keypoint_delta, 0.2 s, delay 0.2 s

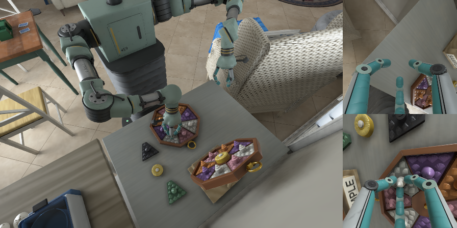R -21 723 321, -2 93 -36, 4 36 93, 20, tips 0 -16 147, 16 9 146, -16 9 147. L 272 629 583, 12 93 -36, 29 -38 -88, 46, tips 0 31 146, 27 -16 147, -27 -16 147. Base. Camera 763, -3 85 52, 100 3 0

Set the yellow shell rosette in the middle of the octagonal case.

R492464480504490467503515550t500474500i522513500m479512500 L500500500498501505501498497t500500500i499500500m500500500 B500500500
